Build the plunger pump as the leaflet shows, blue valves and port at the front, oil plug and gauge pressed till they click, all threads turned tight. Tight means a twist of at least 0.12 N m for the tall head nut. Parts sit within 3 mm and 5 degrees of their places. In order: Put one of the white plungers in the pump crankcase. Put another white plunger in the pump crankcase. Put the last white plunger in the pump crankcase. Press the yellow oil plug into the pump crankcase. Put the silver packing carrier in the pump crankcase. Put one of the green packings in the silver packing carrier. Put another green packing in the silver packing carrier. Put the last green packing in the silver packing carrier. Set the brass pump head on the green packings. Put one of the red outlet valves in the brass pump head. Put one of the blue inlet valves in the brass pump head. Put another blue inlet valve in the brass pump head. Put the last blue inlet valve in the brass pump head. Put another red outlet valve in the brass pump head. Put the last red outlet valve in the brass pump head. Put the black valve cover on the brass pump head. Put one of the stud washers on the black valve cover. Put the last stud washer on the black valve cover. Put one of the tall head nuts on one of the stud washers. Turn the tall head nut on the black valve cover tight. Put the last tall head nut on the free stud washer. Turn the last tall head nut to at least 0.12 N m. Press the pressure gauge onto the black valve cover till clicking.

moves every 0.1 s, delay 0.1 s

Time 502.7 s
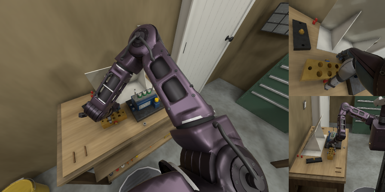C548 R457617323500600500503500600080t512493604i520586605m506585605r492534556l482533550e502529323 E468547

hold
hold
hold
R499506498
R498513498
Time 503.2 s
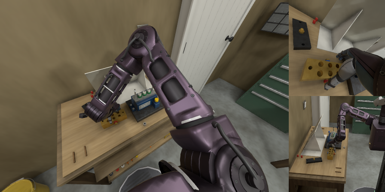C548 R457617323500600500503500600080t512493604i520586605m506585605r492534556l482533550e502531323 E468547

R499517498
R499518498
R500517498
R500515499
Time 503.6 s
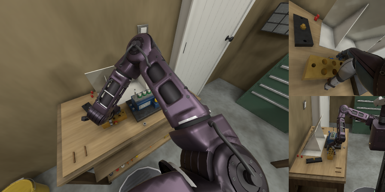C548 R457624322500600500503500600080t512493604i520586605m505585605r492534556l482533550e500535324 E468547

R500512499
R499508499
R500504499
hold
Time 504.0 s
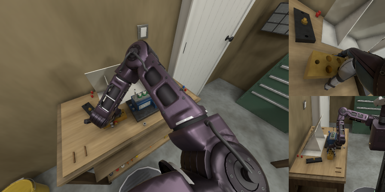C548 R456628323500600500503500600080t512493604i520586605m505585605r492534556l482533550e498539324 E468547

R500503499
Rr500500499
hold
Rt500504501i500498501m500499500
R499501498t501516503i500491502m500493500r500500499l500500498
R499500498t501526502i499486502m500488500r500500497l501500498
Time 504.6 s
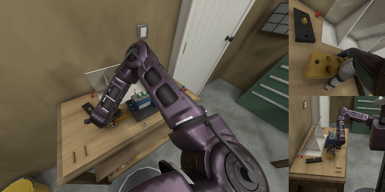C548 R456628323500600501503499600077t512495605i520585606m505585605r492534555l482533550e498539324 E468547

Rt502536499i499482501m500483499l501500498
Rt502533497i499486501m499483499l501500498
Rt502530494i500486499m499479497r500500498l500500498
Rr500500498l500500498
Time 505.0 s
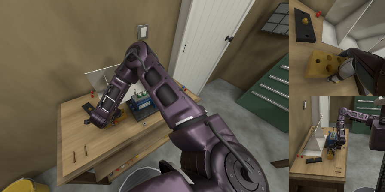C548 R456628322500600501503499600056t513509607i519574607m506580605r492534553l483533547e498539324 E468547

Rt502528495r500500498l500500498
Ri500489500r500500498
hold
Rr500500498l500501498
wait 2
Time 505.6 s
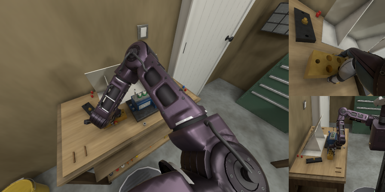C548 R456629323500600501503499600055t512508606i519572607m506579605r492534550l482534544e498539324 E468547

Rm498481498r500501498l500501499
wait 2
R500498499
R500497499i501489500r499501499
R500495499e500494498
R500494499
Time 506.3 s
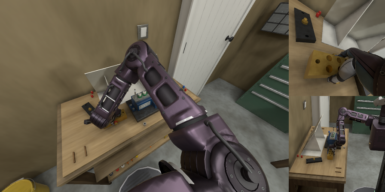C548 R457628322500600501503499600055t512508606i519573607m506579605r492535547l482535543e499539324 E468547

R500493499
R500492499
R500491499
R499489499
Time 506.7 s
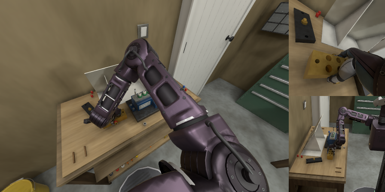C548 R457627322500600500503500600055t513508606i519572607m506579606r491536547l482535543e499537323 E468547

R499487498
R500486498
R500489498
R500487499
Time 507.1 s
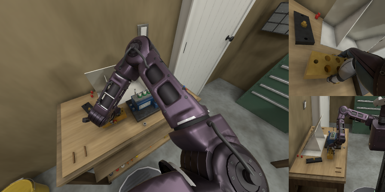C548 R457625322500600500503500600055t513508606i519572607m506579606r491536547l482535543e500536323 E468547

Rt500530495
Rt502531495i500489499m499484498
hold
hold
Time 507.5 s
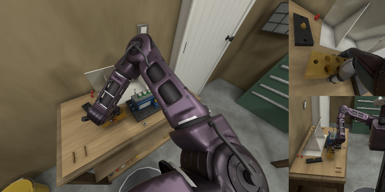C548 R457623322500600500503500600055t513508606i519572607m506579606r491536547l482535543e500534323 E468547

hold
hold
hold
R501494497
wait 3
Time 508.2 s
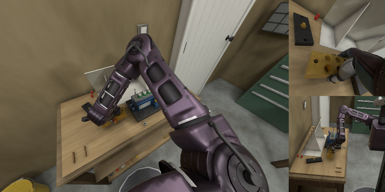C548 R457623322500600500503500600055t513509606i519572607m506579606r491536547l482535543e500534323 E468547

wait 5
Rt501530495
hold
hold
hold
hold
R500497498
R500500498
R500501498
R500501499
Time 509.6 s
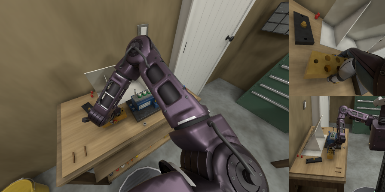C548 R457625322500600500503500600055t513509606i519572607m506579606r491536547l482535543e500535323 E468547

R500501498
R500506498t500522497i500491500m499487499
Rt500508500i500497500m500496500
R500499498t500499500i500501500m500501500
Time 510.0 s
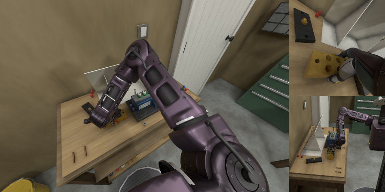C548 R457628322500600500503500600055t513508606i518572606m506579606r491536547l482535543e499538324 E468547

Rt500497501i500503501m500503500
Rt500496501i500504501m500504500
hold
R500499499
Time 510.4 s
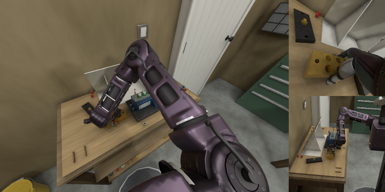C548 R457627322500600500503500600067t512502606i518578607m506583606r491536547l482535543e499538324 E468547

R499492499t501503501
R499484499e502486497
R500479499i501499499
R500479499i500501500
